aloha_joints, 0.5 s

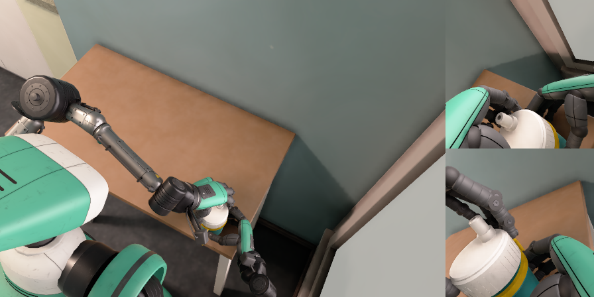R joints -48 45 54 134 131 -49 5, 361 -259 887, 1 93 -36, 100 -1 1, 57, tips 15 10 125, 21 81 126, 4 81 125, -12 79 122, -28 77 109. L joints 139 -12 -92 95 85 -72 84, 355 -253 957, 0 0 -100, -88 48 0, 67, tips 16 -9 125, 21 -91 125, 3 -91 125, -13 -88 122, -26 -86 110. Torso joints 141. Base. Camera 39 -400 1856, 47 20 -86, 48 -88 5
[2.419, -0.202, -1.608, 1.660, 1.477, -1.252, 1.468, 0.70, 0.016, -0.009, 0.125, 0.021, -0.091, 0.125, 0.003, -0.091, 0.125, -0.013, -0.088, 0.122, -0.026, -0.086, 0.110, -0.830, 0.791, 0.944, 2.340, 2.290, -0.851, 0.085, 0.59, 0.015, 0.010, 0.125, 0.021, 0.081, 0.126, 0.004, 0.081, 0.125, -0.012, 0.079, 0.122, -0.028, 0.077, 0.109, 0.141, 0.000, 0.000, 0.000]

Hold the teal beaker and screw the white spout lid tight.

[2.081, -0.023, -1.483, 1.622, 1.707, -0.997, 0.187, 0.54, 0.018, -0.046, 0.117, 0.020, -0.063, 0.122, 0.004, -0.076, 0.123, -0.013, -0.084, 0.122, -0.027, -0.086, 0.109, -0.830, 0.794, 0.942, 2.337, 2.291, -0.851, 0.086, 0.44, 0.018, 0.051, 0.115, 0.021, 0.059, 0.122, 0.004, 0.067, 0.123, -0.012, 0.074, 0.121, -0.028, 0.077, 0.109, 0.142, 0.000, 0.000, 0.000]
